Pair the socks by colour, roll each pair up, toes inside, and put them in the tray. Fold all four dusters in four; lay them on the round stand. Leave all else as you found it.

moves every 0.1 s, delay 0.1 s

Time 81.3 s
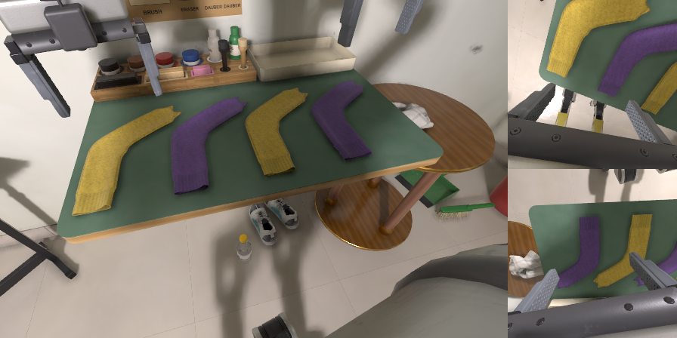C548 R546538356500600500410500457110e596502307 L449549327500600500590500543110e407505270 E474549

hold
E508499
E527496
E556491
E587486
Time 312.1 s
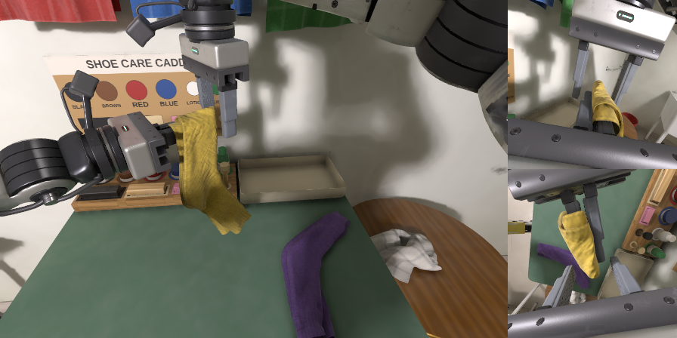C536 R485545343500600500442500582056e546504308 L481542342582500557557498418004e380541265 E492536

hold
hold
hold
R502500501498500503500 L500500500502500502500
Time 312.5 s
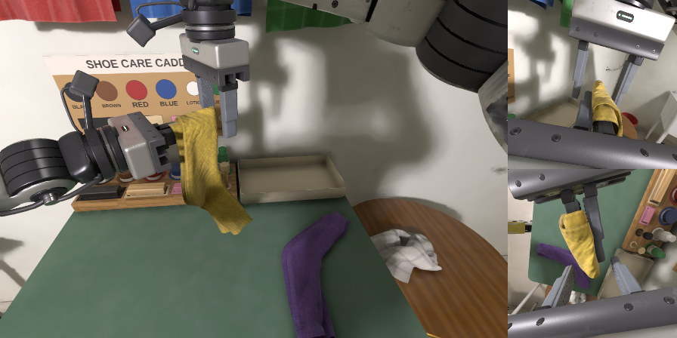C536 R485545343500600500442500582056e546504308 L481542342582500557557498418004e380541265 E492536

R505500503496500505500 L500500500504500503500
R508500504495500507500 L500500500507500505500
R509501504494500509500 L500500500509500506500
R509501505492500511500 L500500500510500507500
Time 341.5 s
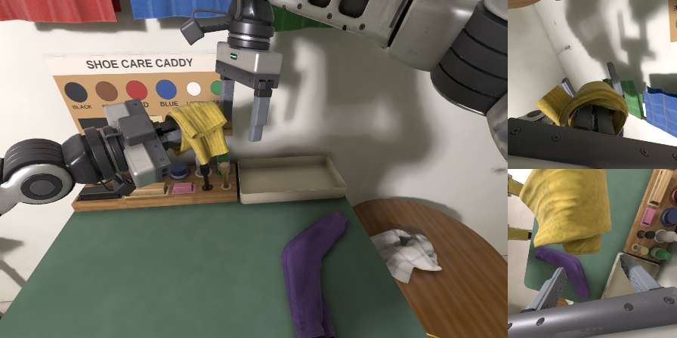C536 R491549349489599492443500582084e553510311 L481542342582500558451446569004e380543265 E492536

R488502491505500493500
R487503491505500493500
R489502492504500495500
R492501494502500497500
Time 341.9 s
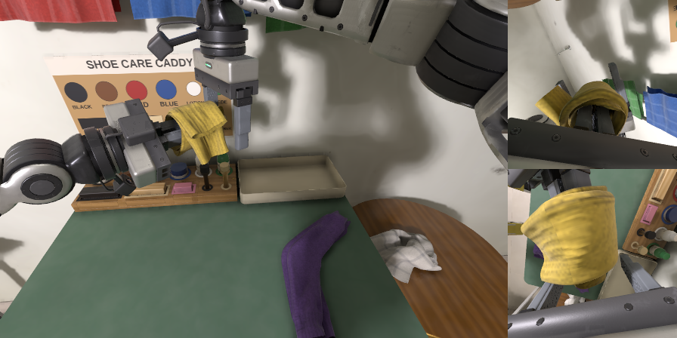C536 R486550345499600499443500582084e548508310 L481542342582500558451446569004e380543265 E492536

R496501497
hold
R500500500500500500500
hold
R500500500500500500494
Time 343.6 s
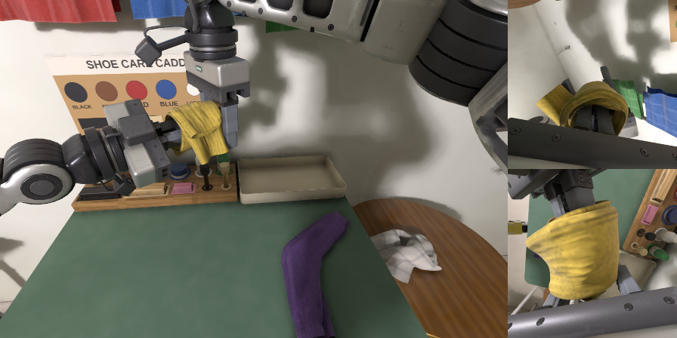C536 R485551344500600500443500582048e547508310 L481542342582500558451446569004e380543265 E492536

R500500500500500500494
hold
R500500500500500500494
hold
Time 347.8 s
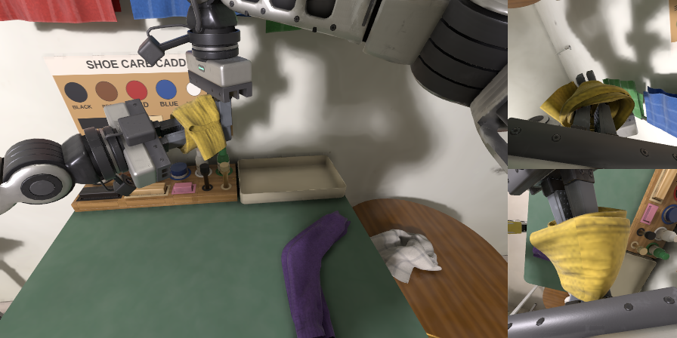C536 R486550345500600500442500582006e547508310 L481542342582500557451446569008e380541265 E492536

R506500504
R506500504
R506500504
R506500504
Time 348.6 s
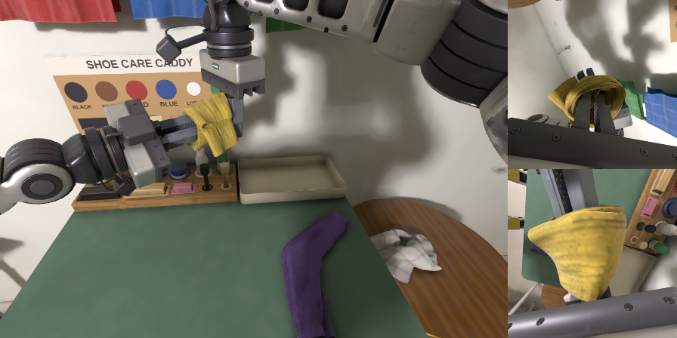C536 R490551348500600500442500582006e550509310 L481542342582500558451446569008e380541265 E492536

hold
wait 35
L500500500500500500497
hold
hold
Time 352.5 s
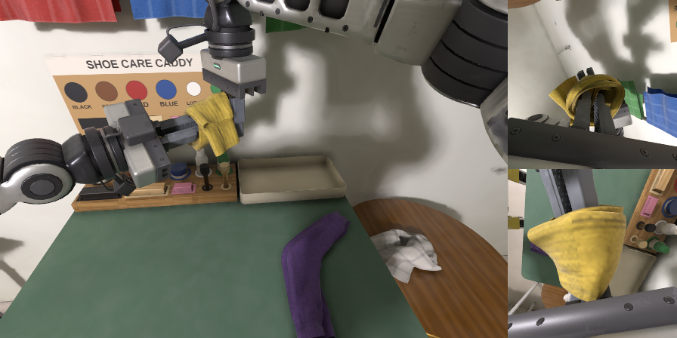C536 R490551348500600500442500582006e550509310 L481542342582500558451446569003e380541265 E492536

L500500500500500500497
hold
hold
L500500500500500500504
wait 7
R501499499500500500540
R501499499500500500540
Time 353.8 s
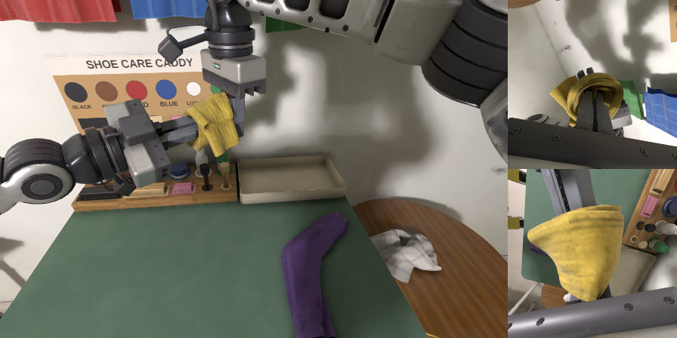C536 R491551348500600500442500582012e551509310 L481542342582500558451446569003e380541265 E492536

R500497498500500500540
R499496497500500500540
R497497497500500500540
R495498497500500500527
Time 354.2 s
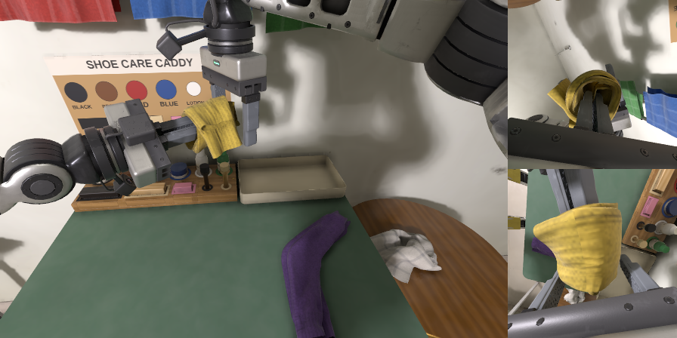C536 R490549347500600500442500582092e551508310 L481542342582500558451446569003e380541265 E492536

R494498497
R494498496
R494498496
R494498496
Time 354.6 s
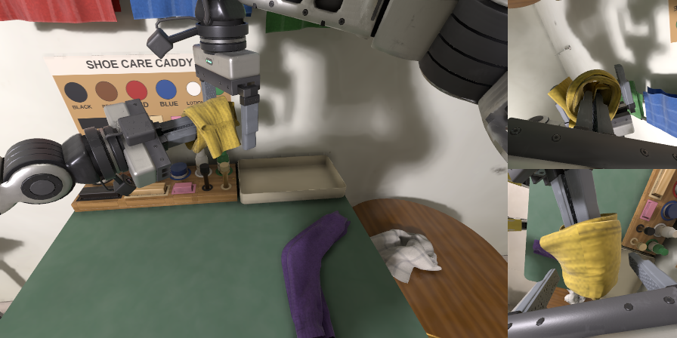C536 R488548346500600500442500582108e549507310 L481542342582500558451446569003e380541265 E492536

R495499497
R495499497
R495499497
R497500498
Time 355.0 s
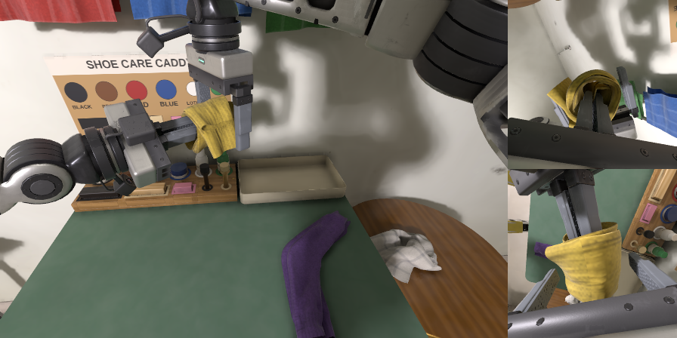C536 R486548344500600500442500582108e547507310 L481542342582500558451446569003e380541265 E492536

R499500499
hold
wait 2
R500500500500500500495
R499500501
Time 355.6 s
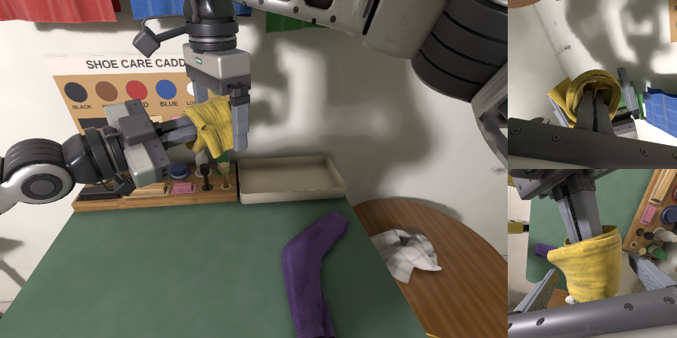C536 R485548344500600500442500582108e547507310 L481542342582500558451446569003e380541265 E492536

R499500501500500500495
hold
R500501500500500500495
hold
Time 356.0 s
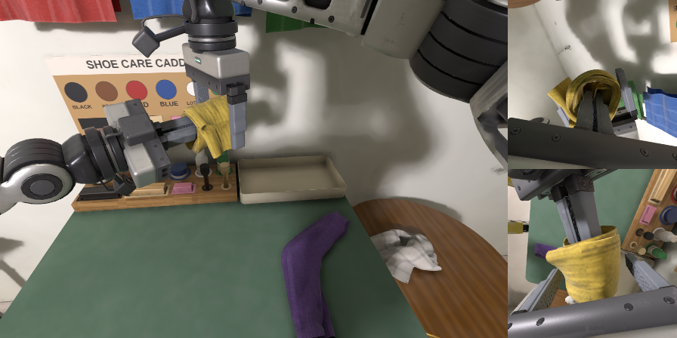C536 R485548344500600500442500582098e546507309 L481542342582500558451446569003e380541265 E492536

R500500500500500500495
hold
R501500500500500500495
hold
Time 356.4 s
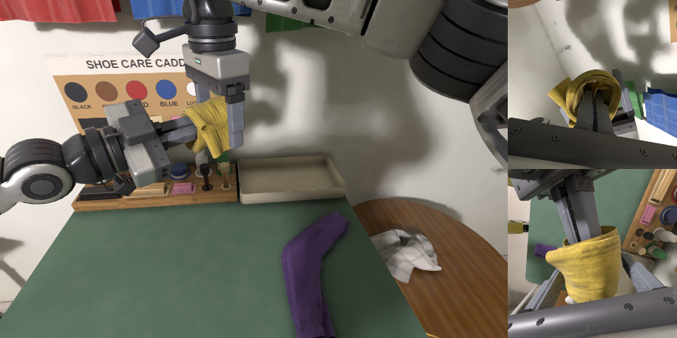C536 R485548344500600500442500582088e546507309 L481542342582500558451446569003e380541265 E492536

R500500500500500500495
hold
R500500500500500500495
R500500500
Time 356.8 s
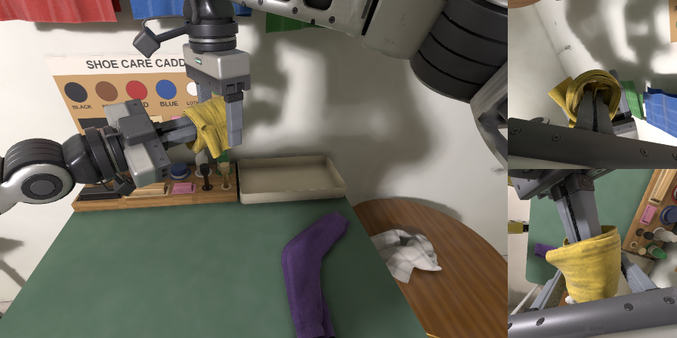C536 R485548344500600500442500582078e547507310 L481542342582500558451446569003e380541265 E492536

R500500500500500500495
hold
R500500500500500500495
hold
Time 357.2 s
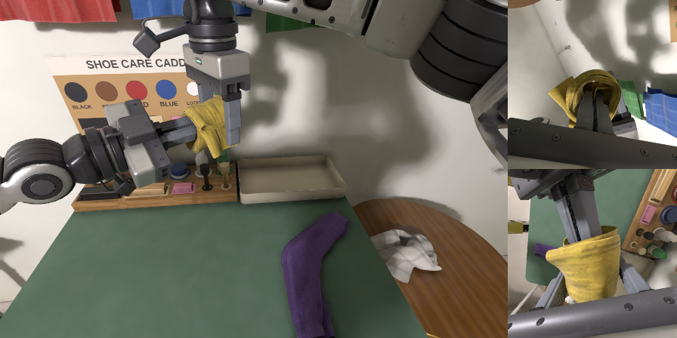C536 R485548344500600500442500582068e547507310 L481542342582500558451446569003e380541265 E492536

R500500500500500500495
hold
R500500500500500500495
hold
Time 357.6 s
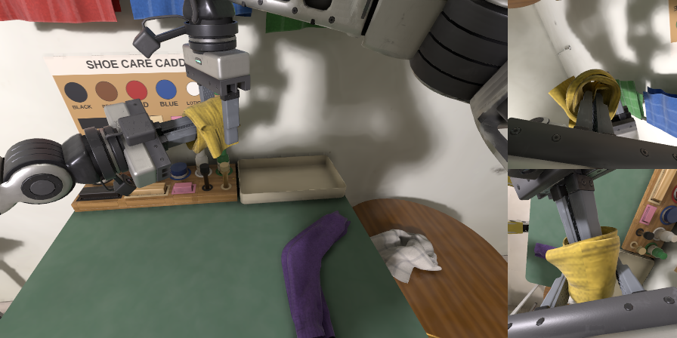C536 R485548344500600500442500582058e547507310 L481542342582500558451446569003e380541265 E492536

R500500500500500500495
hold
R500500500500500500495
hold
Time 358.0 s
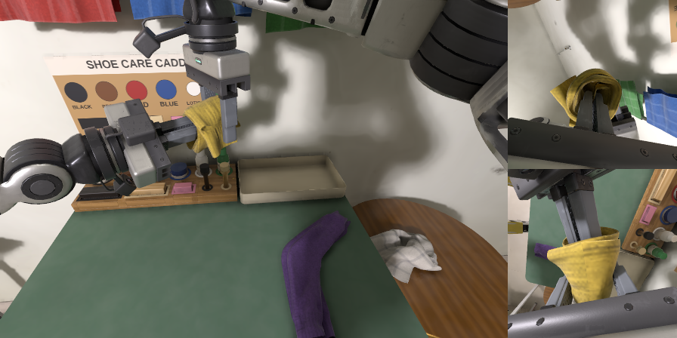C536 R485548344500600500442500582049e547507310 L481542342582500558451446569003e380541265 E492536

R500500499500499500495
hold
R500499499499500500495
hold
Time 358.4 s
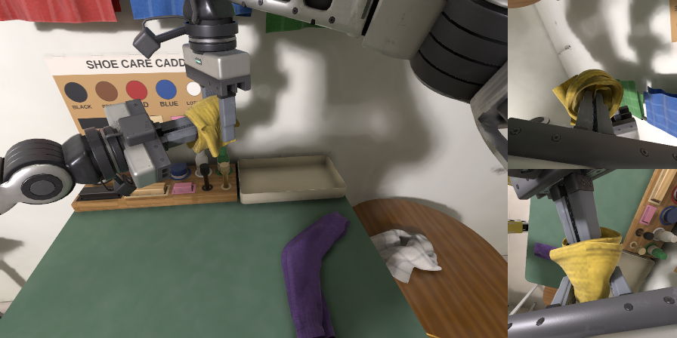C536 R485548344500600500442500581039e547507310 L481542342582500557452446569003e380541265 E492536

R499500499500500500495
hold
R500500499500499500495
hold
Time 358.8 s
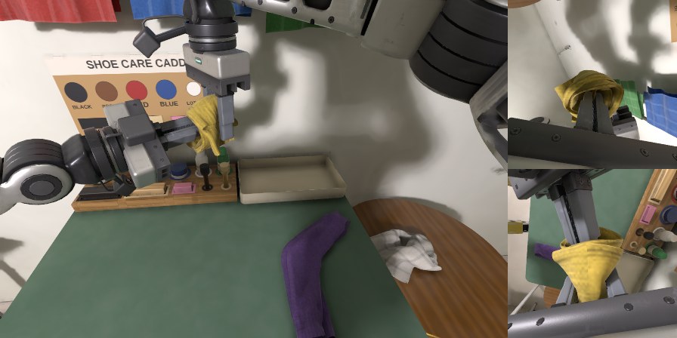C536 R485548344500600500443500582030e546507310 L481542342582500557451446569003e380541265 E492536

R499500499500500500495
hold
R499500498499500500495
hold
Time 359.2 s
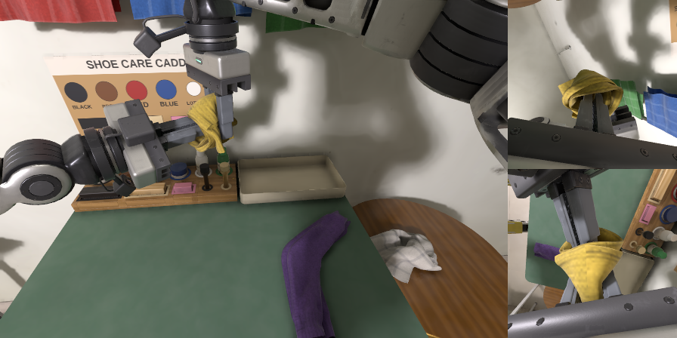C536 R485548345500600500443500582023e547507310 L481542342582500557451446569003e380541265 E492536

R499500498500499500495
hold
hold
hold
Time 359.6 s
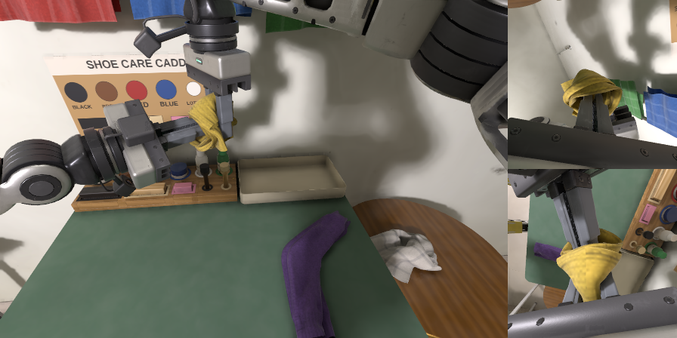C536 R485548345500600501442500582018e547507310 L481542342582500557451446569003e380541265 E492536

R499500499499500500495
R498500499
R498500499499499500505
R498500500
hold
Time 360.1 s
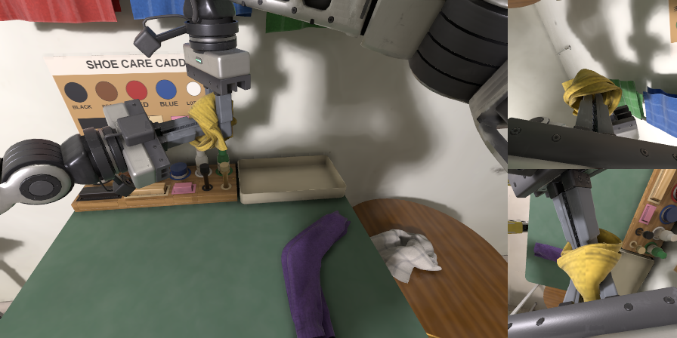C536 R485548345500600500442500582017e546507310 L480542342582500558451446569003e380541265 E492536

R498500499
R498500499
hold
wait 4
L502500500500500500510
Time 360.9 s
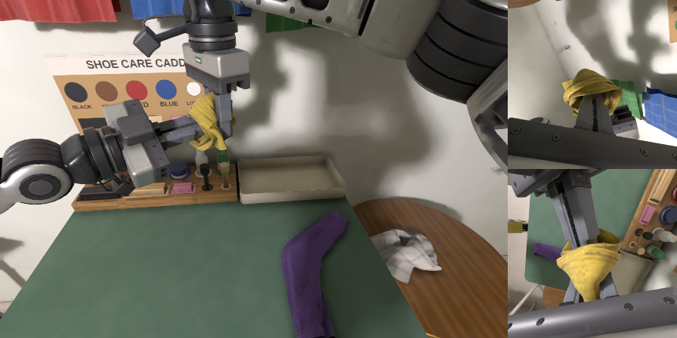C536 R485548345500600500442500581017e546507309 L480542342582500558451446569003e380541265 E492536

L502500500500500500505
R498501499500500500505
hold
R499500498500500500505
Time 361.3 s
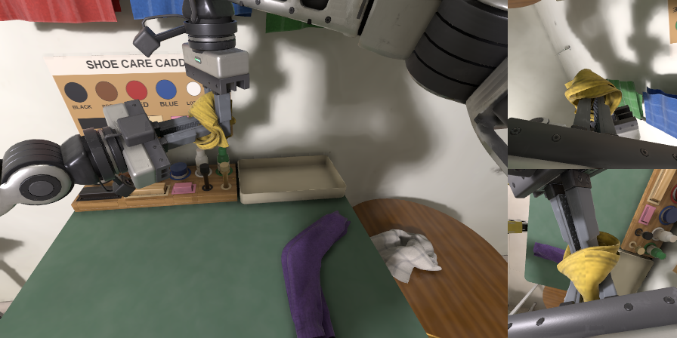C536 R485548345500600500442500581016e546507309 L480542342582500558451447569007e380543265 E492536

L501499501
hold
R498501499
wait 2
R500500500
R503500501499500500500
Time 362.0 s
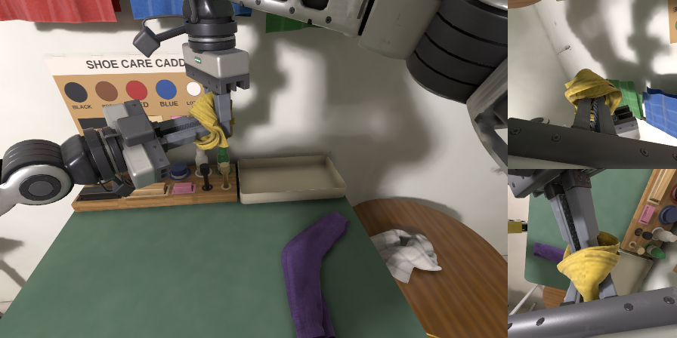C536 R485548345500600500442500582016e546507309 L480542342582500558451446569007e380543265 E492536

R506501503
R508501505
R509501506
R510500507
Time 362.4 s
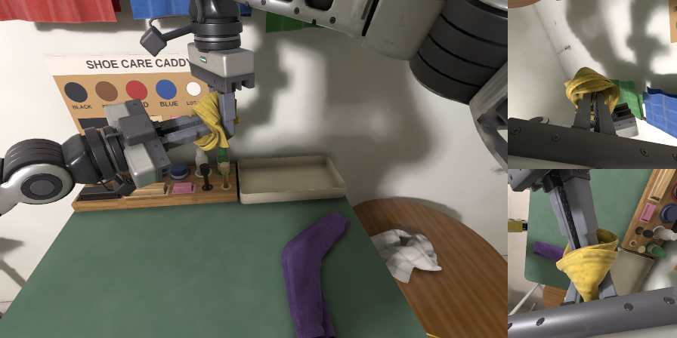C536 R487548347500600499442500582015e548508310 L481542342582500558451446569007e380543265 E492536

R510500507
R510500507
R510500507
R509500507
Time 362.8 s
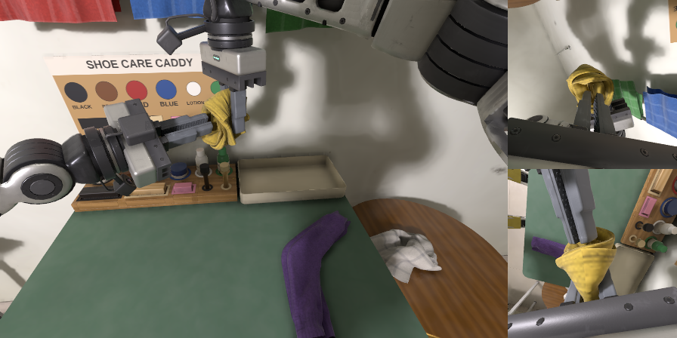C536 R491548349500600499442501582015e549508310 L481542342582500558451446569007e380543265 E492536

R509500506
R508500506
R507500505
R505500503
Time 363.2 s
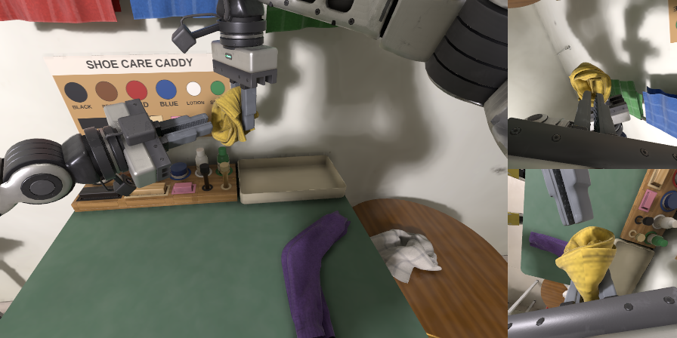C536 R495548352500600499442501582015e551508310 L481542342582500558451446569007e380543265 E492536

R502500502
hold
hold
R500500499
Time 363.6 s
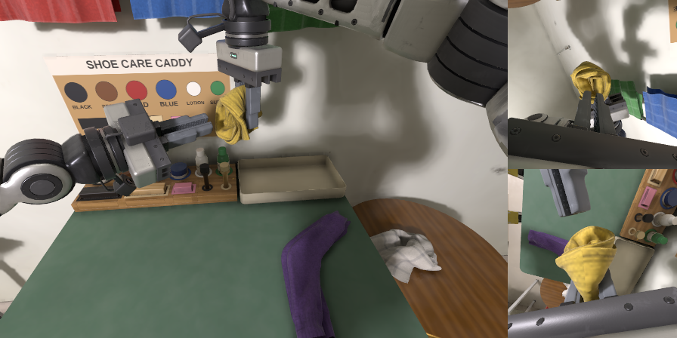C536 R496548353500600499442501582015e552508310 L481542342582500558451446569007e380543265 E492536

hold
hold
hold
hold
R503500502500504501500 L500500500509500507500
